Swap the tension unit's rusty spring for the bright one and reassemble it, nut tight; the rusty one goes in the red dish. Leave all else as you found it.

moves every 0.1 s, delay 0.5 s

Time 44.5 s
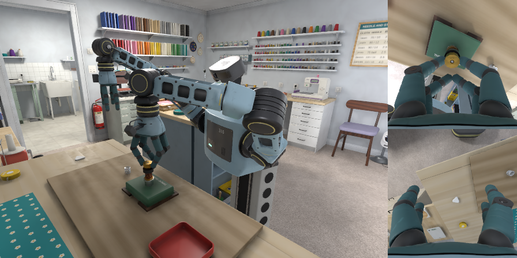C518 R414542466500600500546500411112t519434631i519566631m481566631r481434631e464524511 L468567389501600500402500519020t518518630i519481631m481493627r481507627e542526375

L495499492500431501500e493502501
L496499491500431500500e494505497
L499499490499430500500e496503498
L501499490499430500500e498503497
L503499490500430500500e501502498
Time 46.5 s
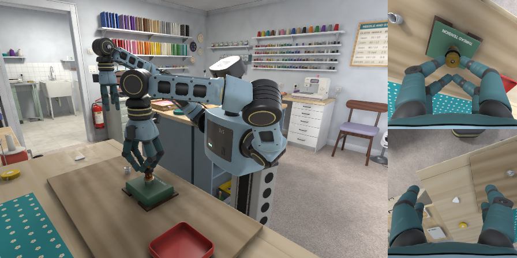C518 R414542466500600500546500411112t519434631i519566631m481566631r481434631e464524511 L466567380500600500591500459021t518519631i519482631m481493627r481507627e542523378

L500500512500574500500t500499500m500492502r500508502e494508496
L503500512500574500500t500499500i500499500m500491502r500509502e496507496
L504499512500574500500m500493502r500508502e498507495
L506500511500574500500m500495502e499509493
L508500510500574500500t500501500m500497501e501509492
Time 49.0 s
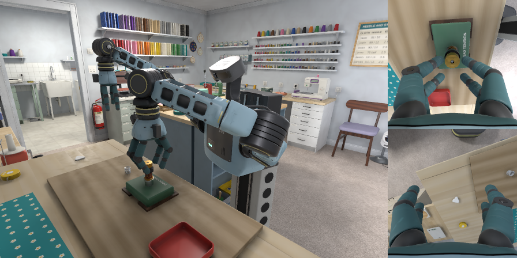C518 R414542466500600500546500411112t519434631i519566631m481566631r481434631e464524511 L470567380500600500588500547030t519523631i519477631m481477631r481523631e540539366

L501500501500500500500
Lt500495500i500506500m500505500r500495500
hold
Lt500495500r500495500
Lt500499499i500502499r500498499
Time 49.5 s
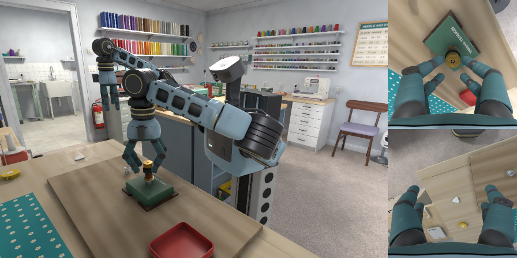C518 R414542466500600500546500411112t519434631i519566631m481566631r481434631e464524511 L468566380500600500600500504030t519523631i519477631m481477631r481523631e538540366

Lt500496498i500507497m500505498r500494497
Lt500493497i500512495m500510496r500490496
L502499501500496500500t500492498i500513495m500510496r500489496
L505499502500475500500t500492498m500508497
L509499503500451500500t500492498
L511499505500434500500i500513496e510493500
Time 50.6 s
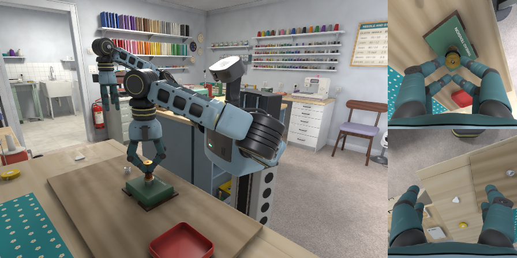C518 R414542466500600500546500411112t519434631i519566631m481566631r481434631e464524511 L469567380500600500592500539020t518519630i519482630m481492627r481507627e540539366

L499500513500425500500e500488509
L496500512500425500500e498488511
L494499511500425500500e496488512
L492499509500426500500e495488513
L490499507500426500500e493488514
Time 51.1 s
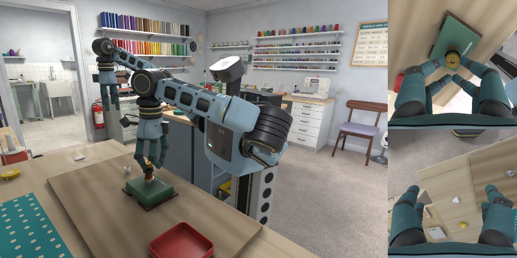C518 R414542466500600500546500411112t519434631i519566631m481566631r481434631e464524511 L472567384500600500506500600020t518518630i519482631m481492627r481507627e544534367

L490499505500426500500e493488515
L489500502499426500500e493489515
L489499499499426500500e492489515
L490499497499426501500e493490515
L491499495500425501500e493493512
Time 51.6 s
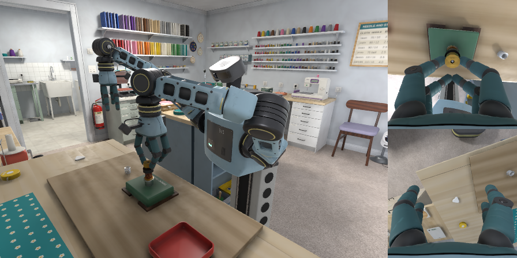C518 R414542466500600500546500411112t519434631i519566631m481566631r481434631e464524511 L470567388501600500413500548020t518518630i519482631m481492627r481507627e542528373

L493499492500425501500e493498507
L495499491500426500500e493501502
L498499490500426500500e495502500
L500499489500426500500e497503498
L503499489499426500500e500504496
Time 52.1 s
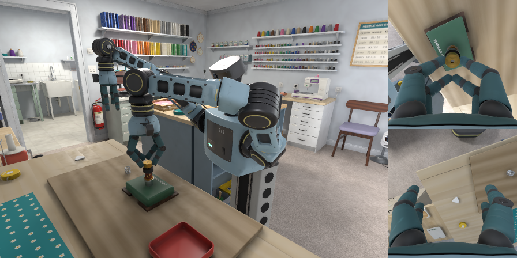C518 R414542466500600500546500411112t519434631i519566631m481566631r481434631e464524511 L465567388500600500418500442020t518518630i519482631m481492627r481507627e540524379

L505500490499426500500e502503495
L507500491500426500500
L509499493500429500500
L507499496500450500500
L504499499500474500500
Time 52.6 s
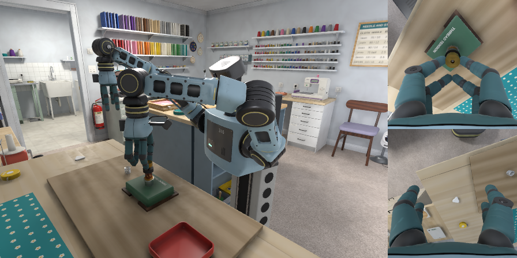C518 R414542466500600500546500411112t519434631i519566631m481566631r481434631e464524511 L463566383500600500517500401020t518518631i519482631m481492627r481507627e539524379

L502499500
hold
hold
L501500501500502500500t500494498i500510497
L500500501500507500500t500498499i500503499m500501500
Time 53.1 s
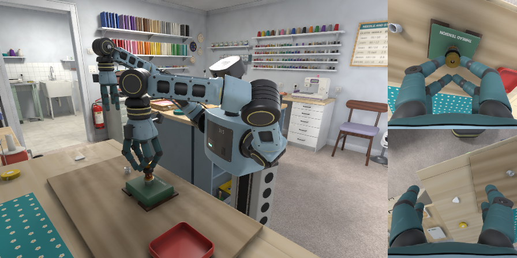C518 R414542466500600500546500411112t519434631i519566631m481566631r481434631e464524511 L466566380500600500591500459020t518519631i519482631m481492627r481507627e542523379

L497500503500525500500t500501500i500499500m500499500r500501500
L495499505500546500500t500503500i500497500m500497500r500503500
L494499508500561500500t500504500i500496500m500495500r500505500
L494500509500566500500
L496500511500568500500t500501500m500494502r500507502e491508497
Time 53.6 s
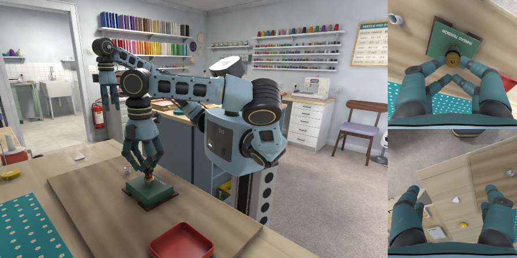C518 R414542466500600500546500411112t519434631i519566631m481566631r481434631e464524511 L466566380500600500591500458021t518519631i519482631m481492627r481507627e542523379

L499500511500568500500m500492503r500508503e493507497
L501499511500568500500m500492503r500509503e496507496
L503499511500568500500m500493502r500507502e497508494
L505499511500568500500r500505502e498508493
L507500510500568500500m500497501r500503501e500509492
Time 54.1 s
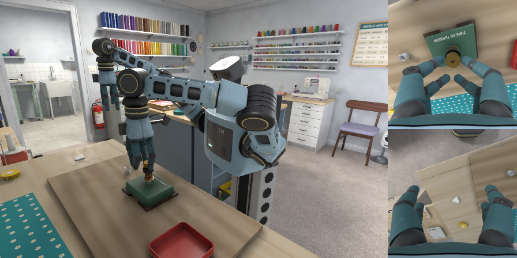C518 R414542466500600500546500411112t519434631i519566631m481566631r481434631e464524511 L463566383500600500530500405029t518523631i519478631m481487627r481512627e538527376

L509500508500568500500m500498501e502509491
L510500506500568500500r500501500e503509491
L511500504501568500500r500501500
L512499502500568500500m500499500
L512499500500568500500
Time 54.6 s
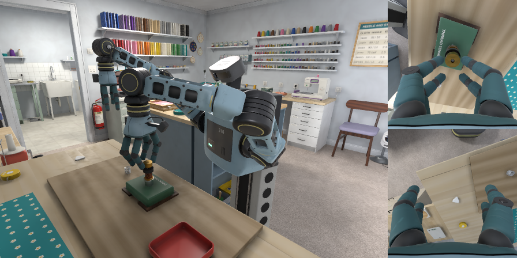C518 R414542466500600500546500411112t519434631i519566631m481566631r481434631e464524511 L464566388500600500426500432029t518523631i519477631m481478631r481522631e537530374

L511499498500568500500
L511500496500567500500e503509492
L510500494500567500500
L508500493500568500500e504505495
L506499491500568500500e503503496
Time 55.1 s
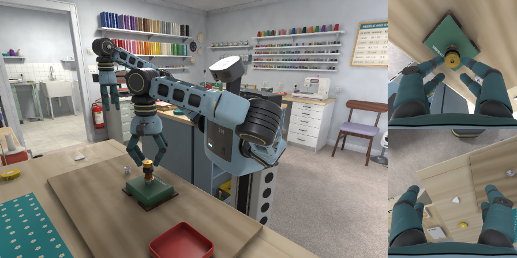C518 R414542466500600500546500411112t519434631i519566631m481566631r481434631e464524511 L469566389500600500404500528029t518523631i519477631m481477631r481523631e539534369

L504499491500568500500e501504497
L502499491500564500500e502500499
L501500494500545500500e501498501
L501500497500524500500
hold
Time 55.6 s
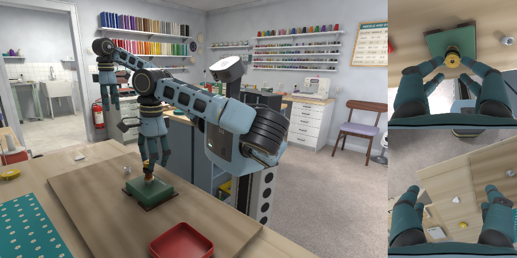C518 R414542466500600500546500411112t519434631i519566631m481566631r481434631e464524511 L472566386500600500464500593029t518523631i519477631m481477631r481523631e541537366

hold
hold
Lt500496500i500505500m500505500r500495500
hold
Lt500496500i500505500m500505500r500495500
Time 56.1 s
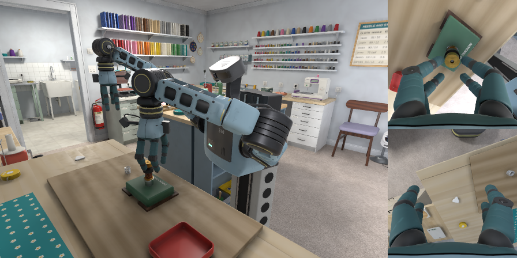C518 R414542466500600500546500411112t519434631i519566631m481566631r481434631e464524511 L472566383500600500524500597029t518523631i519477631m481477631r481523631e543537366

Lt500500501i500502500m500501500r500499500
Lt500498499i500507497m500505498r500495498
Lt500494498i500512496m500509497r500491497
L501499502500496500500t500492497i500514495m500512496r500489496
L501499505500477500500m500509497
L501499508500454500500t500491497i500514495m500506498r500494498
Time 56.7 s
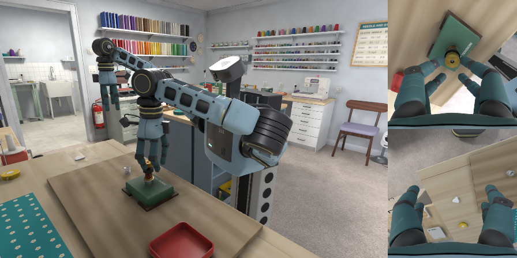C518 R414542466500600500546500411112t519434631i519566631m481566631r481434631e464524511 L472566383500600500524500597024t518520631i519480632m481482631r481518631e543537366

L499499511500438500500e499490507
L497499511500432500500e498488509
L495499511500431500500t500492498e497487511
L494499509500430500500e495487512
L492499507500430500500
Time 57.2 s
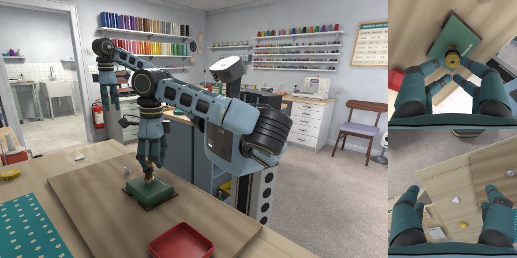C518 R414542466500600500546500411112t519434631i519566631m481566631r481434631e464524511 L472567384500600500501500600021t518519630i519482631m481493627r481508627e543536366

L491499506500430500500
L490499503500431500500
L490499501499431500500e492489514
L490499499499430500500e493488515
L490499497499430500500e494489514
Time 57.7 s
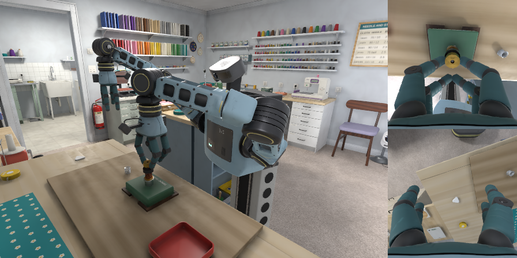C518 R414542466500600500546500411112t519434631i519566631m481566631r481434631e464524511 L470566388500600500409500542021t518519631i519482631m481493627r481507627e542531370

L492499494500430500500e494491513
L493499493500431500500e495492512
L495499491500431500500
L497499490499430500500e497498504
L500499490499430500500e498501500
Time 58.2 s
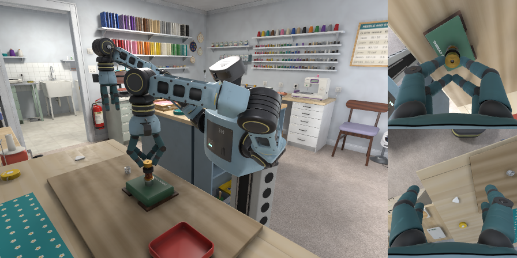C518 R414542466500600500546500411112t519434631i519566631m481566631r481434631e464524511 L465566388501600500418500442021t518518631i519482631m481493627r481507627e540526376

L502499490499430500500e500503497
L504499490500431500500e502502497
L506499491500431500500e504501497
L509499493500430500500e507497500
L510498494500434500500
